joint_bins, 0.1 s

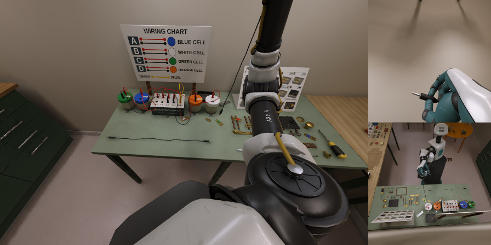R joints 70 50 115 10 -102 69, 413 -520 696, 91 -13 -40, 8 -89 46, 0, tips 17 35 106, 19 55 107, 6 45 63, -10 42 56, -22 42 51. Torso joints 409. Base. Head -32 50. Camera 61 -46 657, 54 -33 -77, -52 -85 0

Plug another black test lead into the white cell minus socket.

127 125 135 130 126 130 0 128 128 128 128 128 128 128 128 128 128 128 128 128 128 128 128 128 128 128 128 128
